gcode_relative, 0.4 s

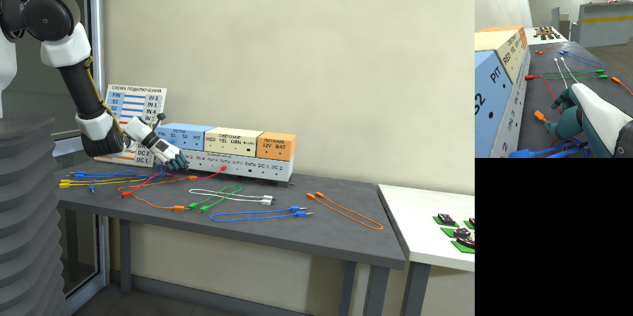R 439 -507 60, 34 -51 -79, -83 -56 0, 16, tips 15 25 124, 15 69 126, 6 43 74, -10 40 66, -21 39 60. Base. Camera -819 -388 395, 94 -25 -23, -25 -97 6

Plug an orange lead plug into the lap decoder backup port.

G91 G1 X6.5 Y-17.7 Z-14.3 A0.5 B0.2 C0.0 S16.3
